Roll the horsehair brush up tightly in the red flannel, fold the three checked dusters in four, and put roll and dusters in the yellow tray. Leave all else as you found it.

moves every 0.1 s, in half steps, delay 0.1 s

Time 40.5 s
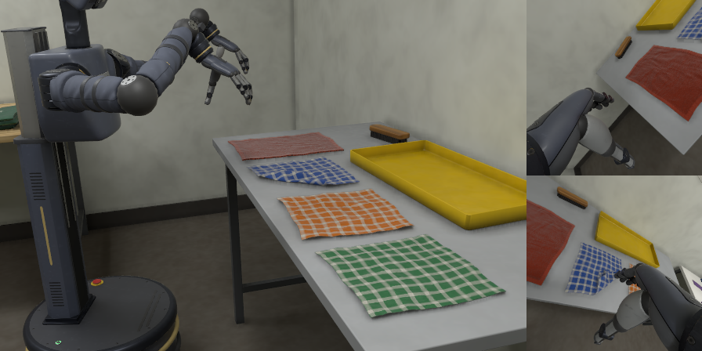C518 R472575648500600500600500494096t515488623i521606624m504606625r487607622l472604602e423557578 L468572779500600500400500506096t515512623i521394624m504394625r487393622l472396602e398579818

hold
E502510
E506533
E511558
E513571
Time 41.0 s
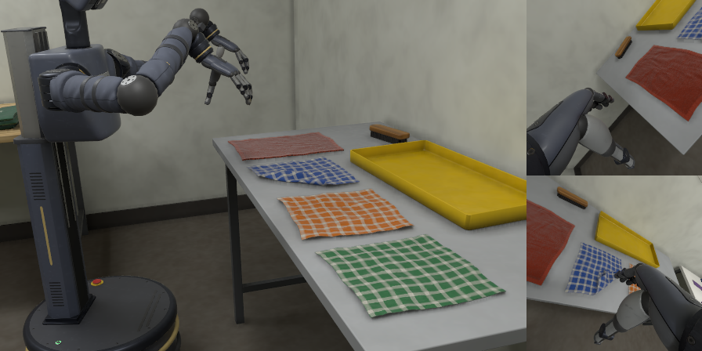C518 R472575648500600500600500494096t515488623i521606624m504606625r487607622l472604602e423557578 L468572779500600500400500505096t515512623i521394624m504394625r487393622l472396602e398579818

E512561
hold
hold
hold
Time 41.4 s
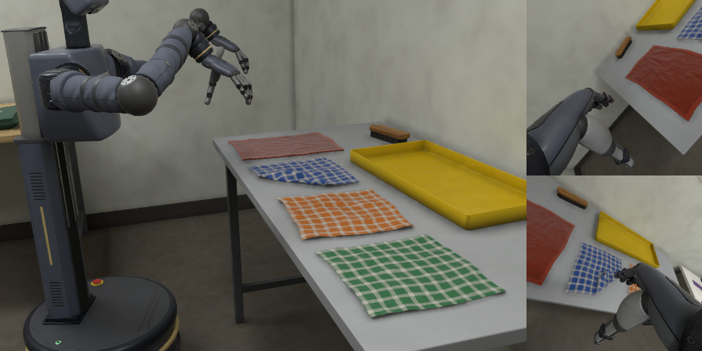C518 R472575648500600500600500494096t515488623i521606624m504606625r487607622l472604602e423557578 L468572779500600500400500505096t515512623i521394624m504394625r487393622l472396602e398579818

hold
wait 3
R500498500 L500498500
R500488500e500488500 L500488500e500488500
R500474500e500474500 L500474500e500474500
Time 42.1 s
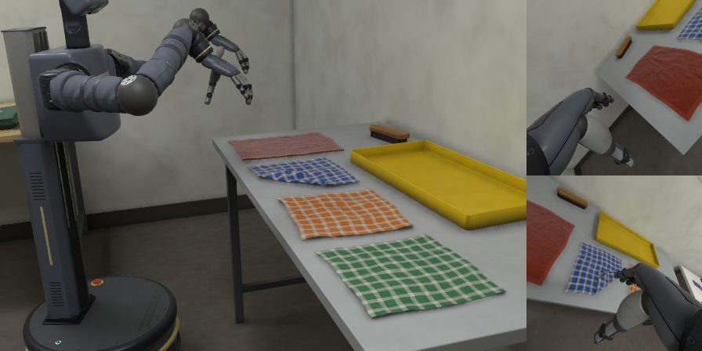C518 R472573648500600500600500494096t515488623i521606624m504606625r487607622l472604602e423556578 L468571780500600500400500506096t515512623i521394624m504394625r487393622l472396602e398578818

R498462500e500464500 L498462500e500462500
R498454500e500458502 L498454500e504458498
R500448500e502452502 L500448500e506454498
R500450500e500452500 L500450500e504454500
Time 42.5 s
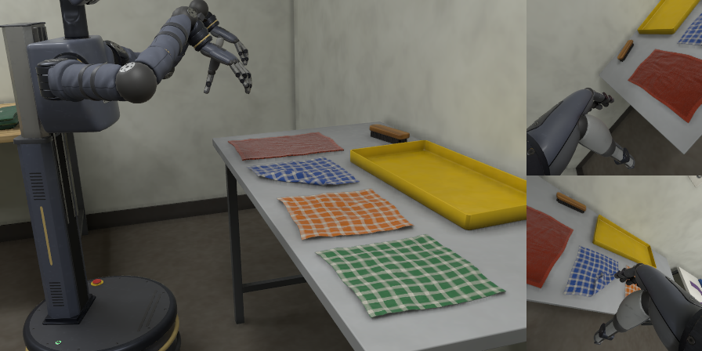C518 R472563648500600500600500494096t515488623i521606624m504606625r487607622l472604602e423547579 L468560780500600500400500506096t515512623i521394624m504394625r487393622l472396602e399569817

R500458500e500460500 L500460500e502460500
R500466500e500466500 L500466500e500466500
R500468500e500468500 L500466498e500466500
R500468500e500468500 L500466500e498466500
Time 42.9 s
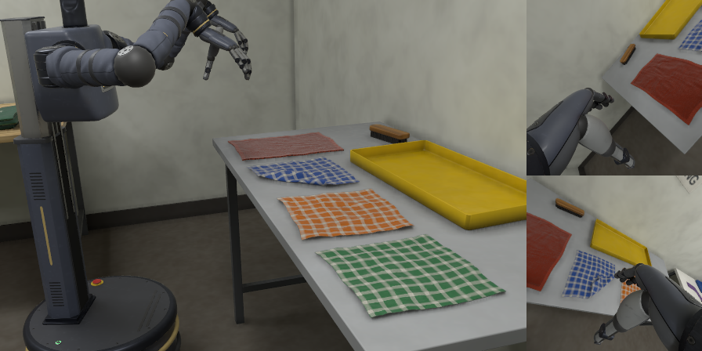C518 R472556648500600500600500494096t515488623i521606624m504606625r487607622l472604602e423539579 L468553779500600500400500505096t515512623i521394624m504394625r487393622l472396602e399560817

R500462498e500462500 L500462500e500462500
R498460500e500460500 L500462500e500462500
R498464500e500462500 L500464500e498464500
R500462500e500460500 L500462500e498460500
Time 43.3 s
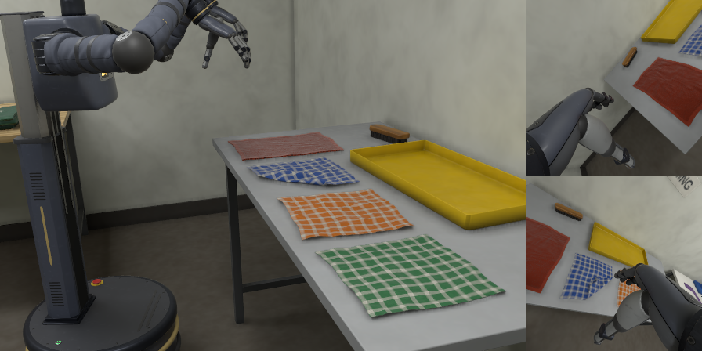C518 R472547648500600500600500494096t515488623i521606624m504606625r487607622l472604602e423530579 L468545780500600500400500505096t515512623i521394624m504394625r487393622l472396602e399552817

R500460500e500460498 L500460500e498458500
R500466500e498462498 L500466500e494460502
R500478500e498472498 L500478498e492470502
hold
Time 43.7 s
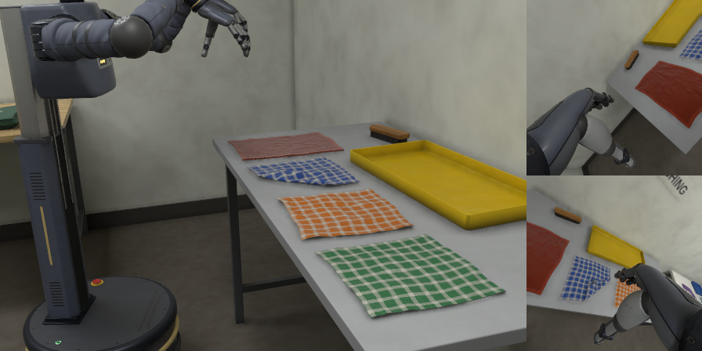C518 R472540648500600500600500494096t515488623i521606624m504606625r487607622l472604602e423523578 L468538779500600500400500505096t515512623i521394624m504394625r487393622l472396602e398544818

L500498500
hold
hold
hold
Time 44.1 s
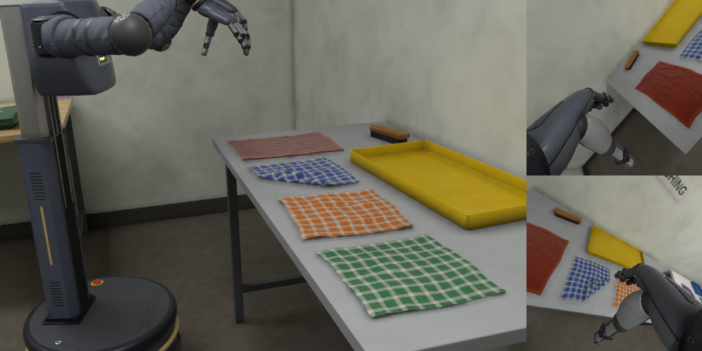C518 R472540648500600500600500494096t515488623i521606624m504606625r487607622l472604602e423522578 L468538779500600500400500505096t515512623i521394624m504394625r487393622l472396602e398544818

hold
Lr500503501
Li501500500m501500500r500525500l501510505
Li502500500m502500500r501555484l504540505
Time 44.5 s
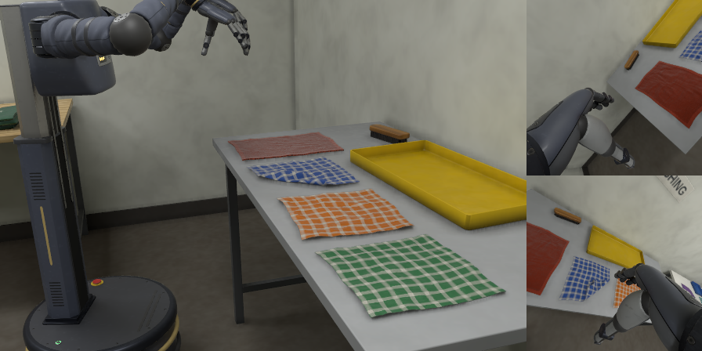C518 R472540648500600500600500494096t515488623i521606624m504606625r487607622l472604602e423522578 L468538779500600500400500505096t515512623i521394624m504394625r487400623l472398603e398544818

Li502500500r502559458l507562483
Lr502538446l506552457
Lr502513462l503524456
Ll500503473
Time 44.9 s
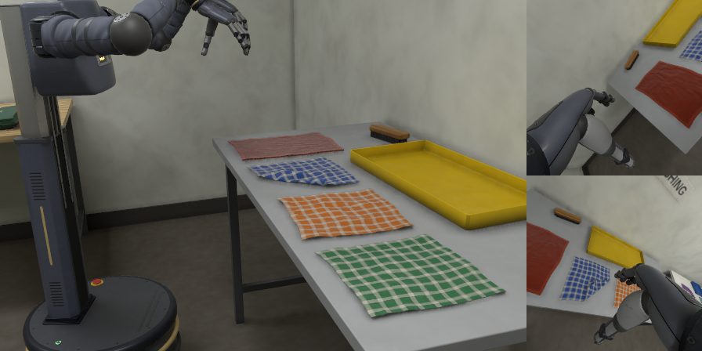C518 R472540648500600500600500494096t515488623i521606624m504606625r487607622l472604602e423522578 L468538779500600500400500505096t515512623i523394624m506394625r490460570l479462570e398544818

Lr500500496l500500493
Ll501500498
Rr500498500 Ll501500498
Ri501500500m501500500r500475500l501490505 Ll501500498
Ri502500500m502500500r501445484l504460505 Ll500500499
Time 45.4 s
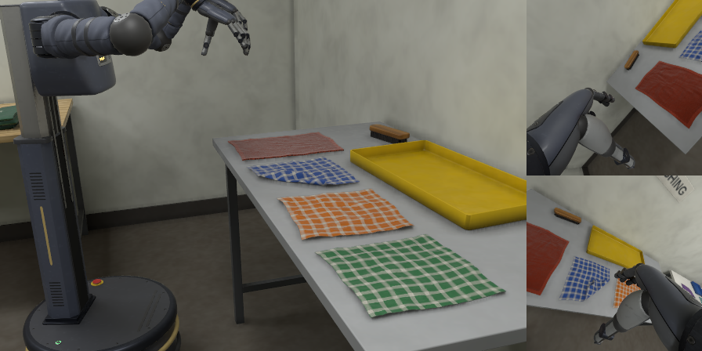C518 R472540648500600500600500494096t515488623i522605624m504606625r487591622l472598605e423522578 L468538779500600500400500506096t515512623i523394624m506394625r490460566l479462560e398544818

Ri502500500r502441459l507438483 Ll500499499
Rr502462446l506448457
Rr501487462l503476456
Rr501499484l500497473
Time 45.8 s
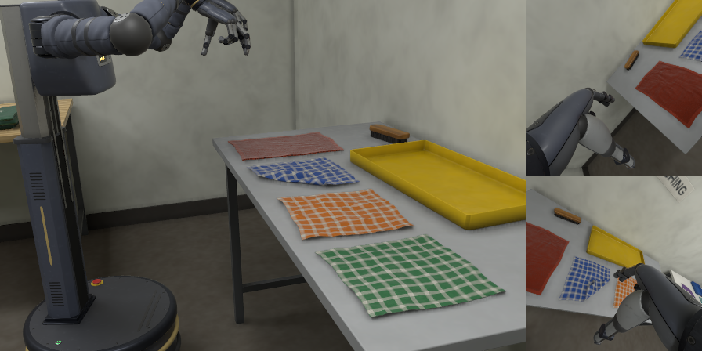C518 R472540648500600500600500494096t515488623i523606624m506606625r489540570l479538570e423522578 L468538779500600500400500506096t515512623i523394624m506394625r490460566l479461559e398544818

Rr501500496l500500493
R498504498l501500498 L500504502500498500500t500495501i501507501m500505500
R492520496500498498500r500500499l501500498 L504524506500492500500e480494509
R486540495500498496500l501500498 L511546509500484500500m500505500e459488520
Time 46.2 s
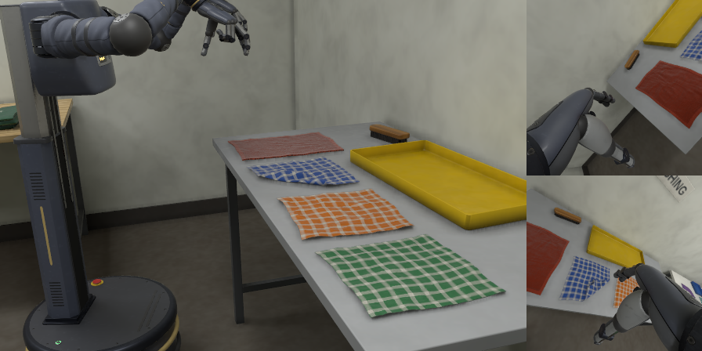C518 R471542648501600500600499495096t515488623i523606624m506606625r490540566l479538561e422523577 L468540780500600500400500503094t515508624i524400625m506398625r490460566l479461559e396543818

R480560493500498496500l500500499 L515570515500476500500t500496501i500501500m500501500
R476574493500496494500l500501499 L519588521500472500500t500489502i499504501m500504500r500500498l500500499
R473590491500494492500 L523604525500466500500t500498500i500501500m501500500r501500500l500501500
R469602490502494492500 L527614527500462498500t500494501i500504500m500504500r500500499l500500499e484542493
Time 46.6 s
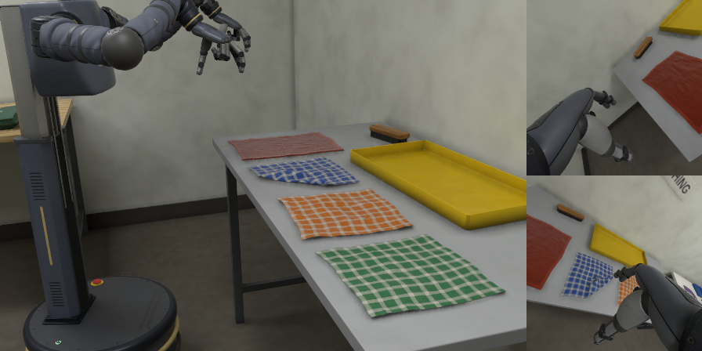C518 R466558646505600500600495498096t515488623i523606624m506606625r490540566l479539560e416533572 L472558784499600500402499482083t515501625i524404626m506401625r490460565l478461559e388545821

R467604488502494492500 L527618527500460498500t500504499i500498499m500501500r500500501l500500501e491554486
R467600488500494492500 L525616527502460500500i500498500e499554482
R470590492500496494500 L523606525502464500500i500497500
R474580493500496494500 L521596523500468500500
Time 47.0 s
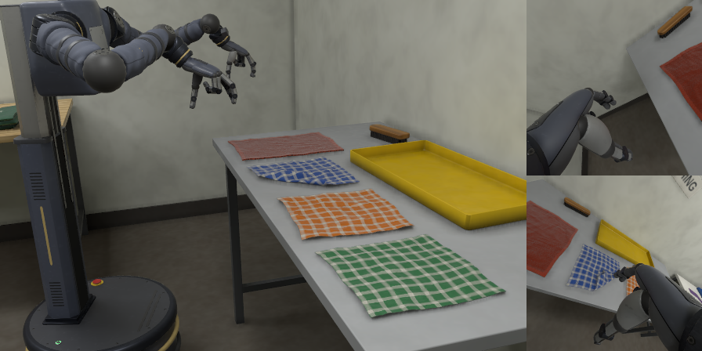C518 R460580644511599500599489502096t515488623i523606624m506606625r490540566l479539559e406543566 L478583790500600500411500454087t515504625i524402625m506402625r490460566l478461560e388556817

R478568493500496494500 L519582521500474500500
R482556493e473520485 L515568515502478500500
R486542495500498498500e483508491 L511550511502482500500
R490532497500498498500e486510493 L508536508500486498500
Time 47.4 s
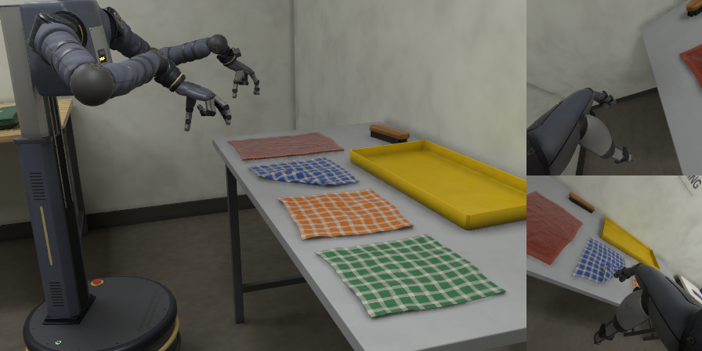C518 R456593643514599500599486504096t515488623i523606624m506606625r490540566l479539559e401548563 L482599794500600500420500440088t515504624i524402625m506402625r490460566l478461560e389564813

R494516498 L504518504
R498504500
hold
hold
L500500500 B500500499
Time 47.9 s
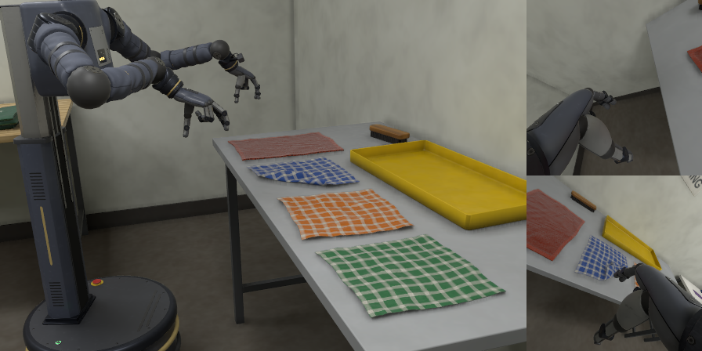C518 R455595643514599500599486505096t515488623i523606624m506606625r490540566l479539559e400549563 L482601794501600500422500437088t515504624i524402625m506402625r490460566l478461560e389565812

B503500492
B507500479
R502500498 L504500498 B511500465
R504502496 B515499452
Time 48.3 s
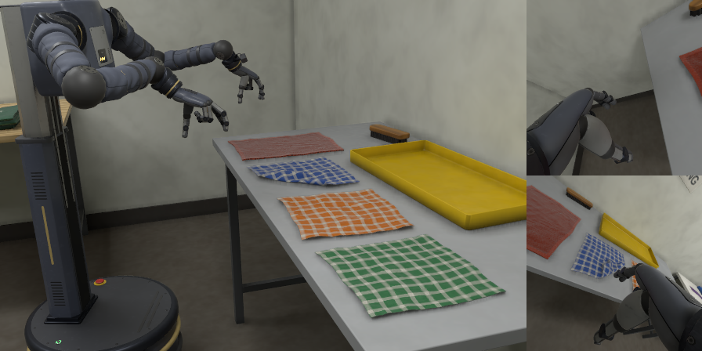C518 R455595636515599499599485499096t515488623i523606624m506606625r490540566l479539559e395549560 L491601787501600500419500442088t515504624i524402625m506402625r490460566l478461560e399565809

R502502496 L504500496 B518499442
B521499435
R498500498 B523499430
L500500498 B524498426
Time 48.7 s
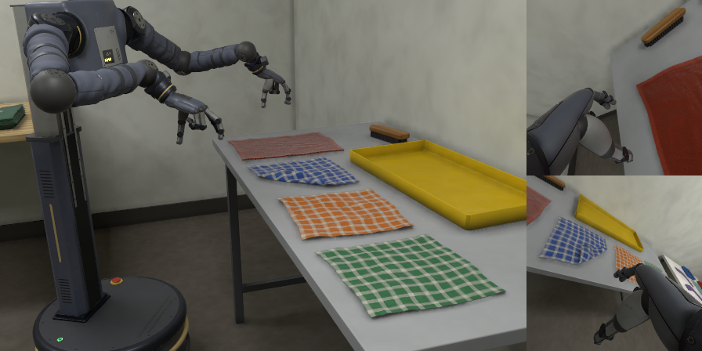C518 R451595615514599497597485480096t515488623i523606624m506606625r490540566l479539559e378549551 L516601755500600500409500458088t515504624i524402625m506402625r490460566l478461560e430566795

B523498426
B522498430
B521499436
B519499444
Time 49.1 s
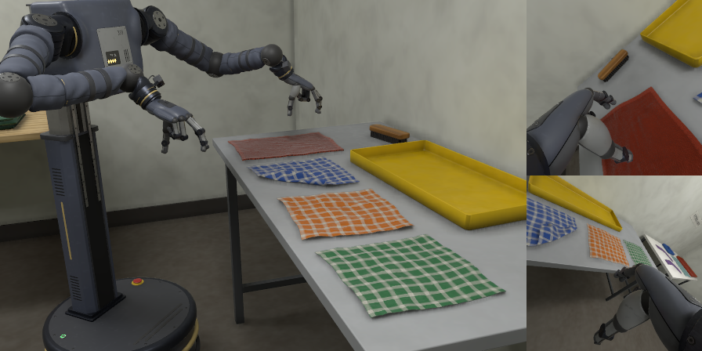C518 R441595589513599494589486458096t515488623i523606624m506606625r490540566l479539559e357549546 L537601710500600500402500481088t515504624i524402625m506402625r490460566l478461560e461566772

B516499453
L499500503 B511499464
L498498504 B507500477
R500498503 L497496507500500500500 B504500491
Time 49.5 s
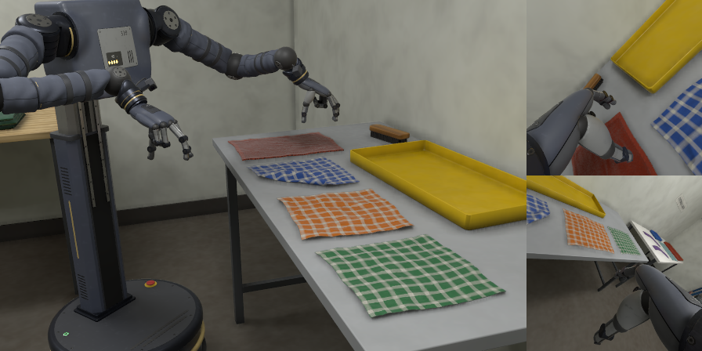C518 R436595580512599493585486449096t515488623i523606624m506606625r490540566l479539559e346549545 L543601692500600500400500490088t515504624i524402625m506402625r490460566l478461560e475566758

R501498504 B507500504
B517500515
R504502499500500500500 B529500526
R509504496 L508506497 B541501535
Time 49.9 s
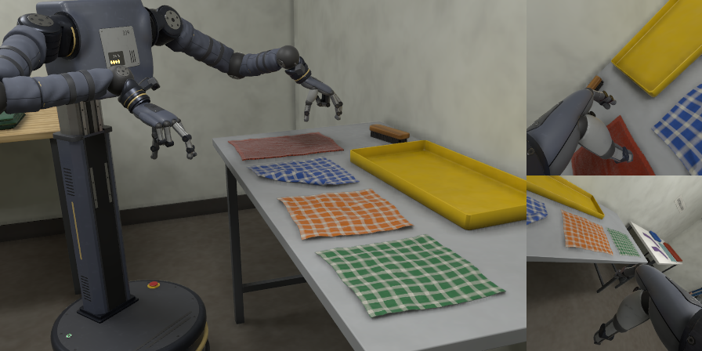C518 R448595579513599493587485454096t515488623i523606624m506606625r490540566l479539559e357549540 L549601696500600500401500486088t515504624i524402625m506402625r490460566l478461560e478565758

L506506498 B550502543
B557502548
L502502503 B561503550
B563503552
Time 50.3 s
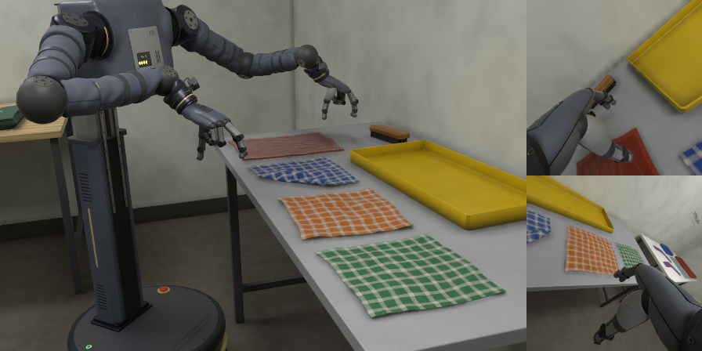C518 R484595578514599495593485467096t515488623i523606624m506606625r490540566l479539559e397549526 L566601709500600500404500471088t515504624i524402625m506402625r490460566l478461560e486565759

B563503550
B560502547
B554502543
B545502538
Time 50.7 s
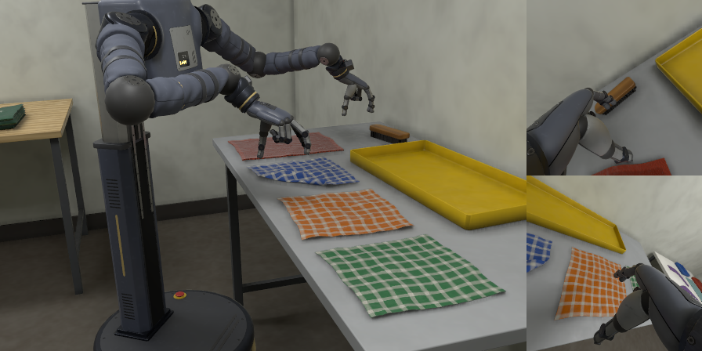C518 R516595580514599497597486479096t515488623i523606624m506606625r490540566l479539559e441549518 L581601720500600500409500459088t515504624i524402625m506402625r490460566l478461560e495565761

B535501530
L494496500 B524501519
L495496497 B511500509
R493498498
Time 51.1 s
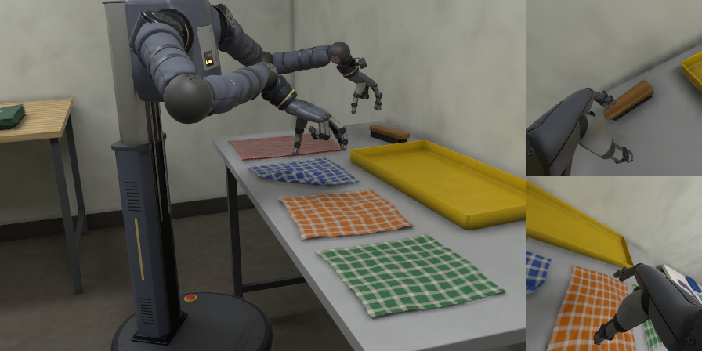C518 R532595584514599498598486486096t515488623i523606624m506606625r490540566l479539559e461549516 L587602728500600500412500453088t515504624i524402625m506402625r490460566l478461560e499565763

hold
hold
hold
hold
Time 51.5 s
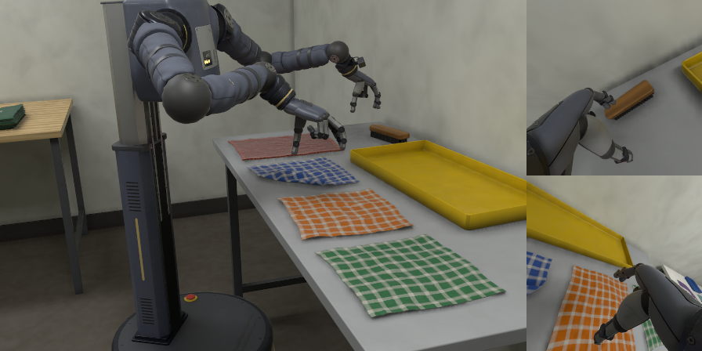C518 R530595584515599498598485485096t515488623i523606624m506606625r490540566l479539559e460549516 L586601727500600500411500453088t515504624i524402625m506402625r490460566l478461560e499565763

hold
hold
L516508506
L538518513
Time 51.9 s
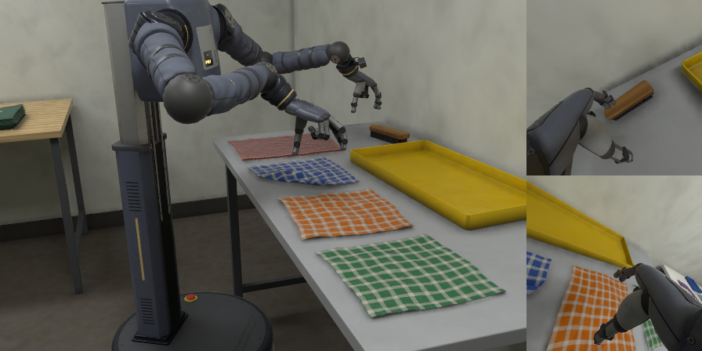C518 R530595583515599498598485485096t515488623i523606624m506606625r490540566l479539559e460549516 L588602728500600500412500453088t515504624i524402625m506402625r490460566l478461560e499566762

L556528517500502500500
L563532519
L561530520
L552526518
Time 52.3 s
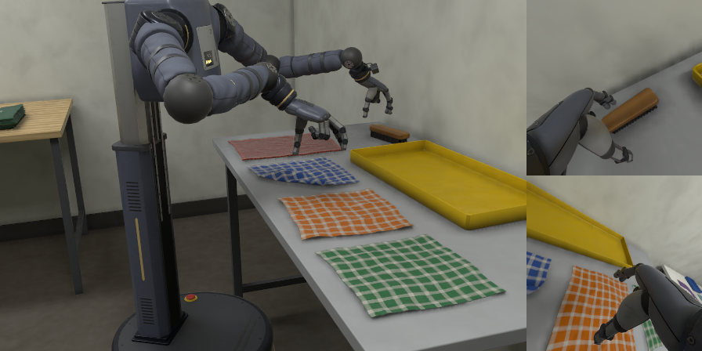C518 R530595583514599498598485485096t515488623i523606624m506606625r490540566l479539559e460549516 L601608732500600500411499454088t515504624i524402625m506402625r490460566l478461560e506569756

L543522514
L532516511
L516508506
L505502503
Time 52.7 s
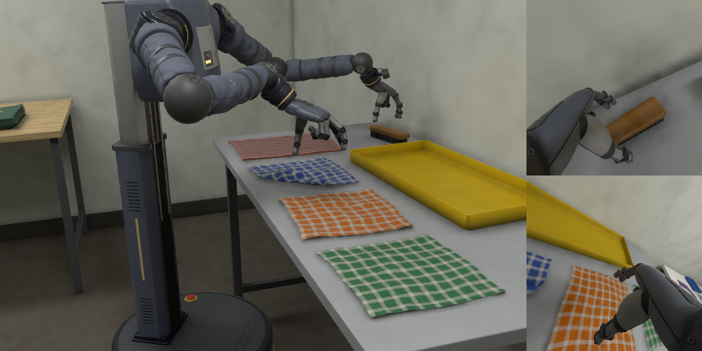C518 R530595583514599498598485485096t515488623i523606624m506606625r490540566l479539559e460549516 L608612734500600500411500454088t515504624i524402625m506402625r490460566l478461560e510570751

hold
L500498500500502500500
hold
hold
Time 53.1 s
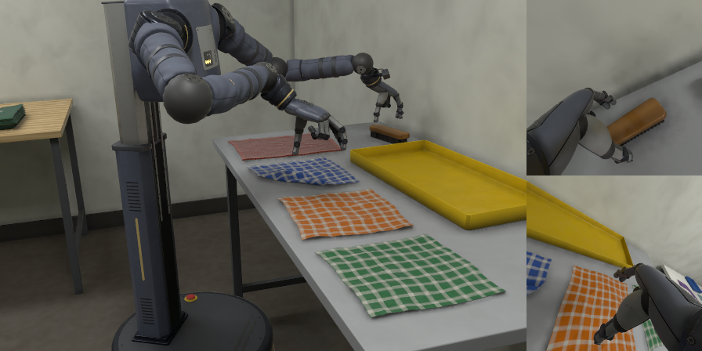C518 R530595583514599498598485485096t515488623i523606624m506606625r490540566l479539559e460549516 L608612734500600500411500455088t515504624i524402625m506402625r490460566l478461560e510570751

L498520500500498500500t500496500i500504500m500504500
L498540500t500495500i500505500m500505500
L498550499500498500500m500505500
L498548499t500496500i500504500m500505500
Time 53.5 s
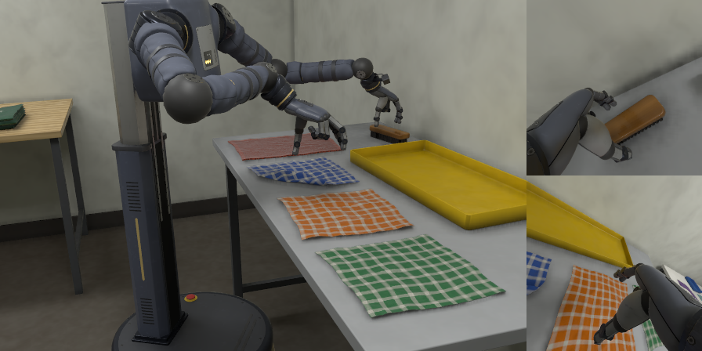C518 R530595583514599498598485485096t515488623i523606624m506606625r490540566l479539559e460549516 L607619734500600500411500454078t515500624i524406625m506407625r490460566l478461560e509572750

L500540500500498500500t500495500i500505500m500505500
L500528500m500505500
L500516498t500496500i500505500m500505500
Lt500496500i500505500m500505500
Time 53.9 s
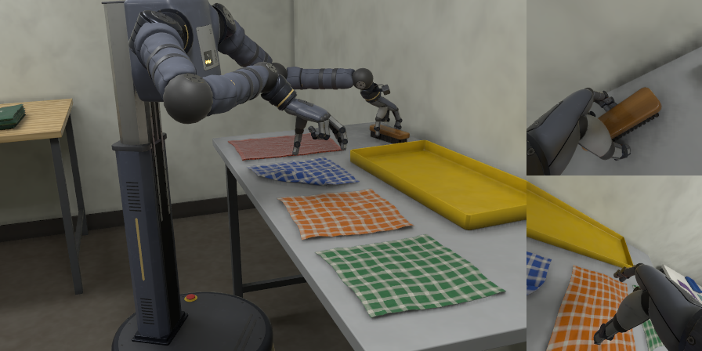C518 R530595583514599498598485485096t515488623i523606624m506606625r490540566l479539559e460549516 L607626734500600500412500453068t515495624i524412625m506413625r490460566l478461560e509574748

Lt500496500i500505500m500505500
Lt500496500i500505500m500505500
Lt500496500i500505500m500505500
Lt500496500i500505500m500505500
